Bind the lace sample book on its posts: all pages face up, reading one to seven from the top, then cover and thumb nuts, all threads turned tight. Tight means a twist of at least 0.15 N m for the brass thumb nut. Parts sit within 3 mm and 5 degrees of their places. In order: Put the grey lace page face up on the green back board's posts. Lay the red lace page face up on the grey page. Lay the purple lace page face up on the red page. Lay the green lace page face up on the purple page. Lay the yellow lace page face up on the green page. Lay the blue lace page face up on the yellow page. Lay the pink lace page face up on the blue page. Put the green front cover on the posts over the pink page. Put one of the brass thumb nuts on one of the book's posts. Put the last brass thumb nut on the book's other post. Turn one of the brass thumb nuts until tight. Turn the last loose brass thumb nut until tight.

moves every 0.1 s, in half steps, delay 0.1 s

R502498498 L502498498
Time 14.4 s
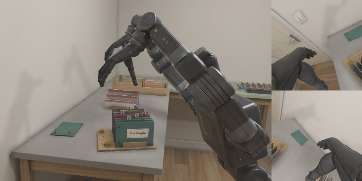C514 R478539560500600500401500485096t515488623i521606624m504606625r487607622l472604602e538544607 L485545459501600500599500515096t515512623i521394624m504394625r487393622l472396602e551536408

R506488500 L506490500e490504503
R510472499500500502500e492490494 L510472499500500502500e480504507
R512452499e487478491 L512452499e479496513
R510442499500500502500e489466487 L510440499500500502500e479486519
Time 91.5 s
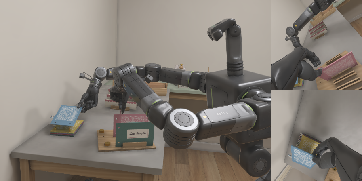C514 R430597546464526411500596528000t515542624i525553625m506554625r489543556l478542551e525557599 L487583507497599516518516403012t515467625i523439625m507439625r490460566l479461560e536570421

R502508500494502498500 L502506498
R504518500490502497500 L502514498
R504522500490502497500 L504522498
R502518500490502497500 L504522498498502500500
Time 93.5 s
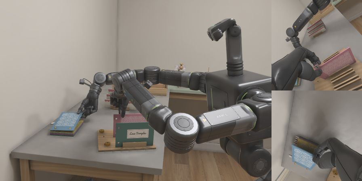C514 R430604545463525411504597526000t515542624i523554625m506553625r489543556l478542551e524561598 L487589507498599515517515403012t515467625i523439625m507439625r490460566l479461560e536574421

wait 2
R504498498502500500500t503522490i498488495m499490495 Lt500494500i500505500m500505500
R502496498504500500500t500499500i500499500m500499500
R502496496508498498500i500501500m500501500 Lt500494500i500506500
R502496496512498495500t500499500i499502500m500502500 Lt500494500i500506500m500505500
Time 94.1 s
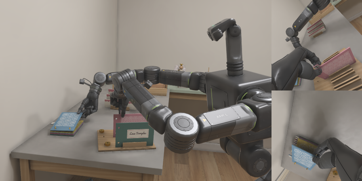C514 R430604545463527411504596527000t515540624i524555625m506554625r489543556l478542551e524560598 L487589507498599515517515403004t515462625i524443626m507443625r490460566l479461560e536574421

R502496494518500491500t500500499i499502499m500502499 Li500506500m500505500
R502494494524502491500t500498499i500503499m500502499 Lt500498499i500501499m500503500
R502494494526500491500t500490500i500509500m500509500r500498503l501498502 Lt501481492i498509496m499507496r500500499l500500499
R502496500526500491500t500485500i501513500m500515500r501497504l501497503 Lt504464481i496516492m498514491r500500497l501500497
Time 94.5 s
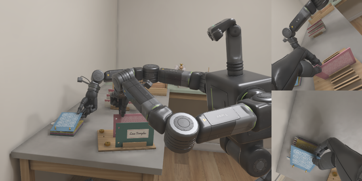C514 R430605545465541416509591540004t515539623i523558624m506557624r489543556l478542551e521556592 L487589507498599515517515403000t515461625i524446626m507446626r490460566l479461560e536573421

R507496510522500491500t500488501i501509501m500511501r500498506l501498505 Lt507454470i494523488m497520486
R511494519516500493500 L502496500t507456472r500500497
R516484527m500499500r500500503l500500503 L502492500m497521487r500500497l501499497
R518472529m500498500r500500502 L502484500
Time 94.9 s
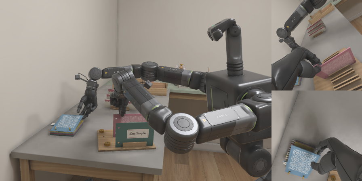C514 R431605548468554422514584552029t515525624i524568625m506570625r490540562l479539556e521553590 L487589507498599515517515403000t515458624i524447625m507446625r490460563l479461557e536573421

R517450525500500502500r500500502l500500502 L504462498i494523488r500500497
R517428517502498506500r500500502 L504438498r500499497l500500498
R529412508505492518500r500500502l501500502 L504410498
R542406502506484530500r500500502 L504394498r500499497l500500498
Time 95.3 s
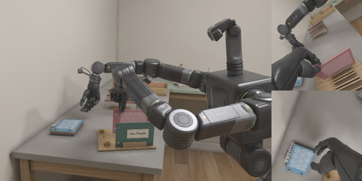C514 R434594553467554422511584553028t515525625i524568626m506568625r490540564l478539558e525546597 L487580507497599515517515403000t515458624i523446626m507446625r490459559l479460554e535567423

R556408503508478544500e567462584 L500390498502496500500e493432518
R566418500511474553500 L498398498504492498500e495436518
R578424498513470561500 L490412495510480491500r500499499l500499499e499452512
R586420495514464569500 L478422493519464485500e502468502
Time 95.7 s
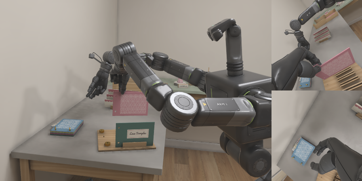C514 R445576553463547420475578558028t515525625i524568626m506568625r490540566l479539559e542541616 L486559507498599517521517404000t515458624i523446626m507446625r490459557l479460552e534554426

R588418495516462571500 L467440490527446480500e507482482
R588418495516464571500 L459454486533434476500r499499499l500499499
R588416495516464573500 L457462484535428474500
R588418495514462573500 L457464486536426472500
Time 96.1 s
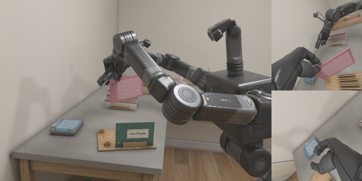C514 R463559553462537415428546552028t515525625i524568626m506568625r490540566l479539559e561548631 L479547506502593536560528425000t515458624i523446626m507446625r490458556l478459551e536552421

R582424497514464567500 L461466490535430474500
R574432498511470561500 L463468492533436476500
R556444499509476548500 L474474493527450480500
R540462498506482534500 L482482493519464487500
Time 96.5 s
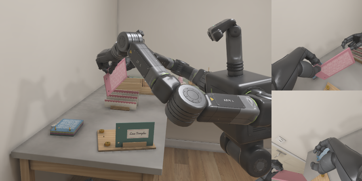C514 R479543553467528410406501535028t515525625i524568626m506568625r490540566l479539559e574557637 L470540505495582557591527468000t515458624i523446626m507446625r490457556l478458551e537550418

R522478497503490518500 L490490495510480493500
L498494496504492498500
hold
R502498498500500500500
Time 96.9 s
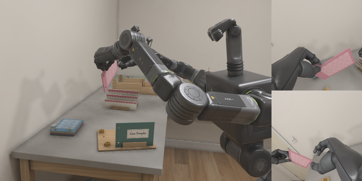C514 R482540553470527409405490529028t515525625i524568626m506568625r490540566l479539559e576558638 L468539504492579561595524482000t515458624i523446626m507446625r490457556l478458551e537550418

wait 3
R502498498
hold
hold
R495500486t500504500i500496500m500496500
R491504476502498502500t500506500i500494500m500495500
R486508463m500495500
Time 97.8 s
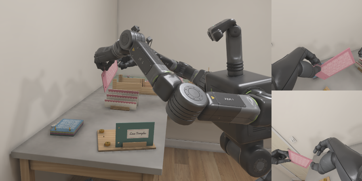C514 R481540552470527409405490528024t515527625i524566626m506566625r490540566l479539559e574557637 L468539504492579561595524482000t515458624i523446626m507446625r490457556l478458551e537550418

R483508455502498502500t500505500i500494500m500495500 Li494524487m497521486
R485508453500498502500t500505500i500494500m500495500
R488508459t500505500i500494500m500495500
R494506472t500505500i500494500m500495500
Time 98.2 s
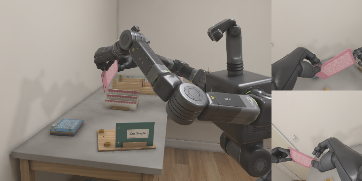C514 R478543543471527408404488527011t515533625i524559626m506560625r490540566l479539559e567554635 L468539504492579561595524482000t515458624i524447625m507446625r490457556l478458551e537550418

R499502484t500505500i500494500m500495500e492488492
R502498492t499505500i500494500m500495500 L504498500
Rt499505500m500495500
Rt501508497i498495498m500497498
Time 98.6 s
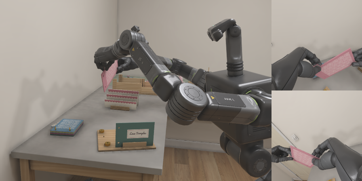C514 R477543540471527408404488527001t515538625i524553626m506554626r490540566l479539559e566552634 L468539504491579561595524482000t515458624i524447625m507446625r490457556l478458551e537550418

Rt504526488i496487493m499490493r500500498l500501498
Rt506540476i494480489m498483488r500500497l500500497
Rt507542472i494477487m498480487l501500497
Rt507541474r500500497l501501497
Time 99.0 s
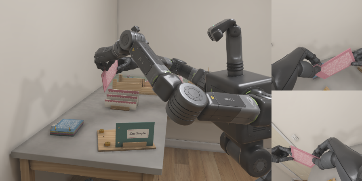C514 R477544540471527408404488527000t515541624i524552625m506553624r490540564l479539557e566552634 L468539504492579561595524482000t515458624i524447625m507446625r490457556l478458551e537550418

Rr500500497l501501498
Ri494476488l500500498
Rr500500497l500500498
hold
Ri494476487r500501497l500501498 Lt504476490i496512495m498512494
Lt501500500i500501500m500501500
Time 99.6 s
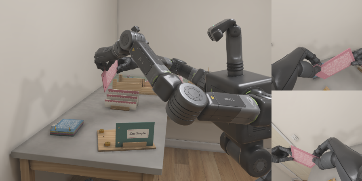C514 R477543540471527408404488527000t515541624i523552626m506553624r490540559l479540553e566552634 L468539504492579561595524482000t515458624i524447625m507446625r490457556l478458551e537550418

Lt500501500i500499500m500499500
Rr500501498l500501499 Lt500501500i501498500m501498500
Lt500501499i500498499m500498499
Lt500501499i500497499m500497499
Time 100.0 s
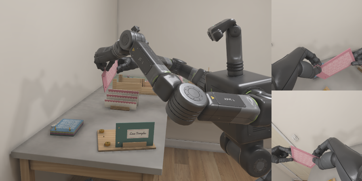C514 R477544540471527408404489527000t515541624i524552626m506553624r490542557l478541552e566552634 L468539504492579561595524482002t515462625i525445626m507444625r490457556l478458551e537550418

Rm498481488r499501499 Lt500507499i500494500m500494500r500500503l500501503
Lt500507499i500495500m500496500r500501504
Lt500507500r500502507l501502506
Lt500502500i499499500l501501504
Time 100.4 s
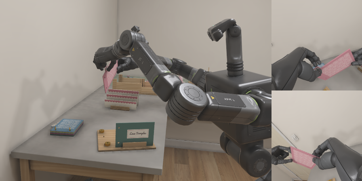C514 R477544540471527408404489527000t515541624i524552626m507553624r489542556l478541551e566552634 L468539504492579561595524482014t515468624i524439625m507440625r490459560l478460554e537550418

R502500500 L502494496t500499500r500500504l500500503
R502502502 L501486490t500498500r500500502l500500502
R502510506500500498500 L503478486r500500502
R501518510500502496500 L503472480
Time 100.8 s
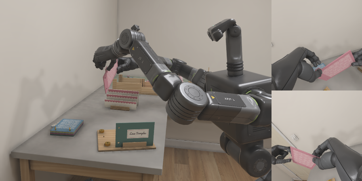C514 R477545541471527408404489527000t515541624i524552626m507553624r489542556l478541551e567552634 L468537503492579561595524482014t515468624i524439625m507440625r490459564l478460558e537549417

R491530513495504488500 L509484475496508502500r500500502l501500501
R475540513491508474500 L519508475490520509500l501500501e507508480
R455550511484514459500 L532540470485534515500e510530465
R436558506479520443500 L548568463477550521500
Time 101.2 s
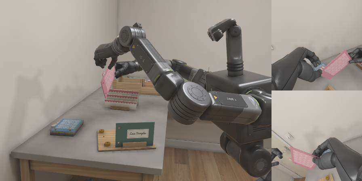C514 R471553544470526408406507533000t515541624i524552626m507553624r489542556l478541551e565552633 L471538498495582557591528468013t515467624i524439625m507440625r490459566l479461559e539550413

R424564502474524431500 L562588458471562526500
R420564502474524427500 L568596458470568528500
R418564503474526427500 L570600460470570530500
R416564505472526425500 L574602460468572530500
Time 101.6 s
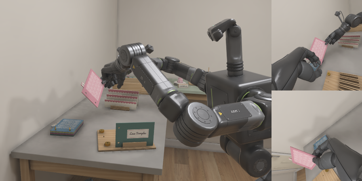C514 R454567545468525409429558541000t515541624i524552626m507553624r489542556l478541551e551548625 L484559489500592539559531426013t515467624i524439625m507440625r490459566l479461559e543564405

R418564503472526425500e414490431 L566598462469564526500
R418564503472526425500e411496419 L556590469475554521500
R426564502476524433500 L539578478483538515500
R436564504479520443500 L523562487490522509500
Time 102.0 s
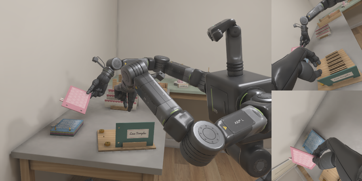C514 R437581545465526410477591535000t515541624i524552626m507553624r489542556l478541551e534547610 L495578482497597523522523405013t515467624i524439625m507440625r490459566l479461559e547574400

R454562503484516457500 L512546493496510502500
R472558502489512475500 L506528498
R488546501495506488500 L504514500
R498532502
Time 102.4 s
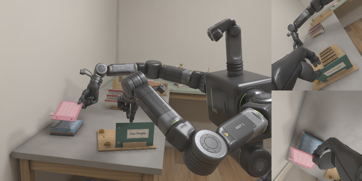C514 R430594545464526410501596528000t515541624i524552626m507553624r489542556l478541551e525554599 L496585482497598521517521404013t515467624i524439625m507440625r490459566l479461559e549578399

R500516502
L502498498
hold
hold
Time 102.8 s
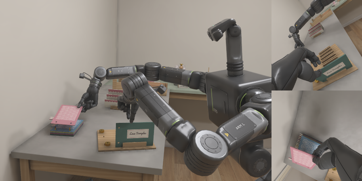C514 R430597546464526411501596528000t515541624i524552626m507553624r489542556l478541551e525555599 L496585482497598521518521404013t515467624i524439625m507440625r490459566l479461559e549578399

R504496498
R504496498
hold
R502504498496502498500 L502504500
R502514498492504494500 L502512500500500502500e504502496
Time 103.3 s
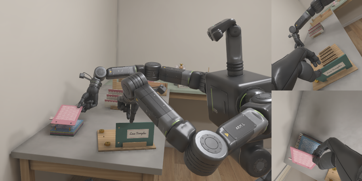C514 R430597546464526411501596528000t515541624i524552626m507553624r489542556l478541551e525556599 L496585482497598521518521404013t515467624i524439625m507440625r490459566l479461559e549578399

R504520496490506493500 L502520498
R504516496492506494500 L504520498
R504508498t508541474m498481489r500501500 L504520498
R504502498498502498500 L502514498
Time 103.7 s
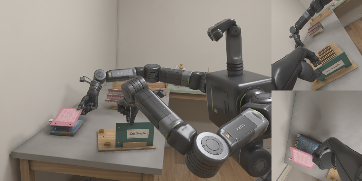C514 R430601545461522410506597522000t515541624i524552626m507553624r489542556l478541551e525558599 L497590482496598521517521404013t515467624i524439625m507440625r490459566l479461559e550580398

L502508498
hold
R502496500
hold
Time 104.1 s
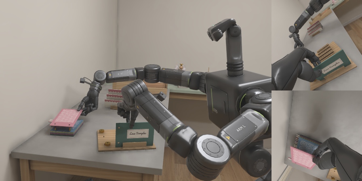C514 R430601545461522411507598521000t515541624i524552626m506553625r490543556l478542551e525558599 L496592482496598521517521404013t515467624i524439625m507440625r490459566l479461559e550581398

hold
hold
R502500498502498502500
R502504498502496502500
R502510500502496502500
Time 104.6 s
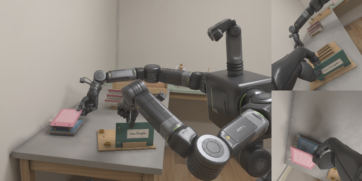C514 R430602545462523410506597522000t515541624i524552626m506553625r490543556l478542551e524559598 L497592482496598521517521404013t515467624i524439625m507440625r490459566l479461559e550581398

R502510500
R502508498504500500500
R502504496506500500500
R502500496506500500500
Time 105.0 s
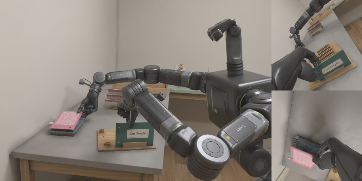C514 R429604545463525410506597524000t515541624i524552626m506553625r490543556l478542551e524559597 L496592482496598521517521404013t515467624i524439625m507440625r490459566l479461559e550581398

R502498498504500500500
Ri493476486
hold
R504496498
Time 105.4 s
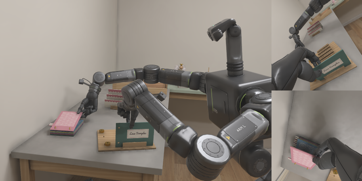C514 R429604545463527411506596526000t515541624i524551625m506553625r490543556l478542551e524559597 L497592482496598521517521404013t515467624i524439625m507440625r490459566l479461559e550581398

hold
hold
R502498500502500500500t504523490i496487494m500490495 Lt500496500i500504500m500504500
R502496498506500500500t500499500i500499500m500499500
R502496496510500497500i500501500m500501500 Li500505500m500504500
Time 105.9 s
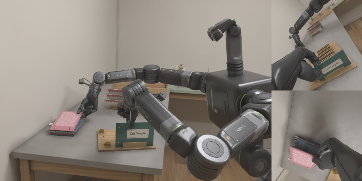C514 R429604545463528411506596528000t515540624i524552626m507553625r490543556l478542551e523558596 L497592482496598521517521404008t515465624i524442625m507442625r490459566l479461559e550581398

R502494494512500495500t500499500i500501500m499502500 Lt500497500i500505500m500504500
R502496494518500493500t500499499i500502499m499502499 Lt500497500i500505500m500504500
R500494494522500491500t500498500i500503500m499503500 Lt500497500i500505500m500502500
R502492494525500489500t500491500i500511499m500509500r500498503l500499502 Lt500497500i500501500m499499500
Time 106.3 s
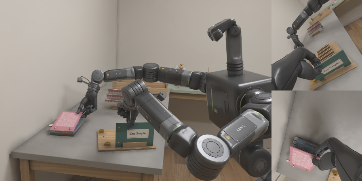C514 R429604544465540415511592539003t515537624i524555625m505556625r490543556l478542551e521555592 L497591482496598521517521404001t515462624i524446626m507446625r490459566l479461559e550581398

R504492500525500489500t500487501i499515500m501512501r500499503l501497503 L502498498t499500500i500502499m499501500
R507492510522500493500t500490500i499511499r500498507l501498505 Lt502484494i497510496m499509496r500500499l500500499
R511494521514500495500t500495500i500505500l500499503 Lt504469484i495519492m499517491r500500497l500500497
R516484529508500498500m500502500r500500504l500500502 L502494500t507459474i494524487m498522486
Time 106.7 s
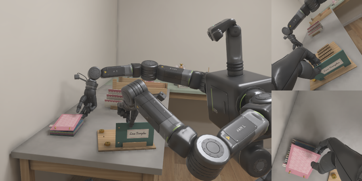C514 R430604546468554422516584552027t515526624i524568625m506567626r490541562l478539556e520551587 L496592482496598521517521404000t515460624i524447626m506447625r490459565l478461558e550581398

R518472529r500500502l500500502 L502486500r500500497l501499497
R515448523500500502500r500500502l501499502 L504464500r500500497l501499498
R517426517500498506500l501500502 L504440498i494523488l501499498
R529410510505490518500r500500502l501500502e535448544 L502412498t506461475r500500497l500500498
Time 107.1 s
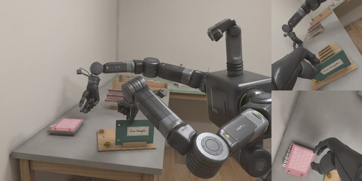C514 R433595552467555423515584553027t515526624i524568625m506568626r490541565l479538558e523547592 L497585482496598521517521404000t515458623i523447625m506447625r490459561l479460555e549577399

R542404506508484532500r500499501 L502396500
R558414503509478546500 L500392504502498500500i494524487r500499497l500500498
R568420502511472555500 L496396506504494498500e481438521
R578426500513468561500 L485410517510482491500e483446523
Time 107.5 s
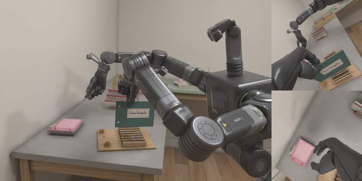C514 R443577553463549421481579558027t515526624i524568625m506568626r490540566l479539559e537537610 L496564482496597522519523405000t515458623i524447626m506447625r490459558l478460553e544566402

R584422497514464567500 L472418528515466485500r500499498l500499498e483452525
R588422495514462571500 L454432543523450479500e483464527
R588420495514462573500 L443444555529438474500
R588418495514462573500 L437452564532430472500
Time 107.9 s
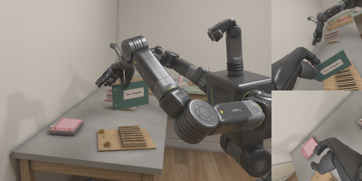C514 R460560553462538416433551554027t515526624i524568625m506568626r490540566l479539559e557543628 L487550491501593536552530420000t515458623i524447626m506447625r490458556l478459551e541557408

R588420497516464573500 L436454566532426470500
R582424497514466569500 L439456561532428472500
R574432498511468561500 L447460557529434474500
R556446499509474548500 L458468544523448481500
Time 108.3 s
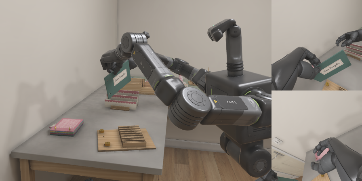C514 R477545553467529410407506536027t515526624i524568625m506568626r490540566l479539559e572554636 L474541505496584555588528463000t515458623i524447626m506447625r490458556l478459551e538550416

R538462498506484534500 L472478530517464487500
R522480497503492518500 L485490513510480493500
R510492495502496506500 L496494502
hold
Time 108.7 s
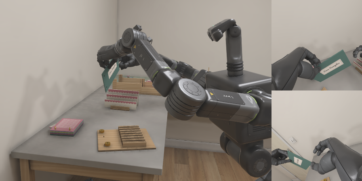C514 R482540553469526409405489529027t515526624i524568625m506568626r490540566l479539559e576558638 L469538510492579560595524481000t515458623i524447626m506447625r490458556l478459551e537547420

hold
hold
R499500488t500503500i500497500m500496500
R497504476498502498500t500505500i500496500m500494500
R494508460 L502498498
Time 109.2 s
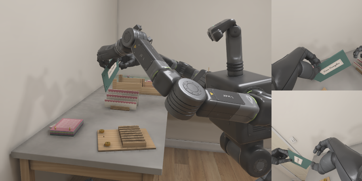C514 R482540552469526409405490529024t515527624i524566625m506566626r490540566l479539559e575557637 L470538510491580560595525481000t515458623i524447626m506447625r490458556l478459551e537547420

R489510455t500504500i500496500m500494499
R487508455t500504500i500496500m500494499
R490508461i500496500m500495500
R494504470500502500500t500504500i500496500m500496500e479482491
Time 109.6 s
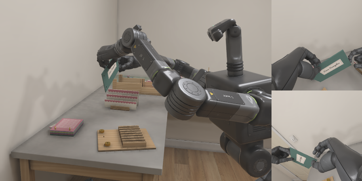C514 R479543543469526409405491529013t515532624i524561625m506559625r490540566l479539559e569553635 L469538510492580560595525481000t515458623i524447626m506447625r490458556l478459551e537547421

R499502484t500504500i500496500m500496500e490488495
R502498494t500504500i500496500m500495500e496492496
Rt500504500i500495500m500495500
Rt500504500i500495500m500496500
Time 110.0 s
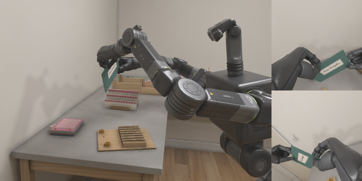C514 R478544540468526409405491530004t515537624i524557625m506554625r490540566l479539559e567551634 L470538510492580560595525481000t515458623i524447626m506447625r490458556l478459551e537547421

Rt500499500i499495500m500500499
Rt501508498i499497499m500496498
Rt503525489i497490495m499488493r500501498l500501498
Rt506540478i496483491m498481489r500500497l501500497
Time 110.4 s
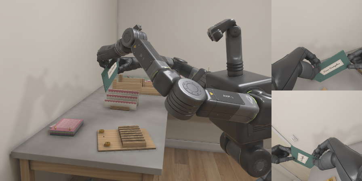C514 R478544540468526409405491530000t515538624i524553625m506553625r490540566l479539559e567551634 L470538510492580560595525481000t515458623i524447626m506447625r490458556l478459551e537547421

Rt506542473i495480489m497479486
Rt506541474m497478486r500500497l501500497
Ri498479488r500500497
Rt506540475i496479489l500500498
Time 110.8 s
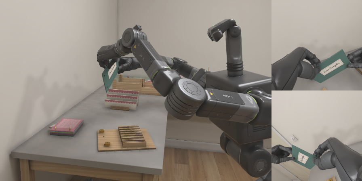C514 R478544540468526409405491530000t515541623i523552625m506552625r490540562l479539556e567551634 L470538510492580560595525481000t515458623i524447626m506447625r490458556l478459551e537547421

Ri496480489r500500497l500500498 Lt503479490i496513494m499511494
Lt500499500i500501500m500501500
Rr500501497l500501498 Lt500501500i500499500m500499500
Lt500501500i501498500m500498500
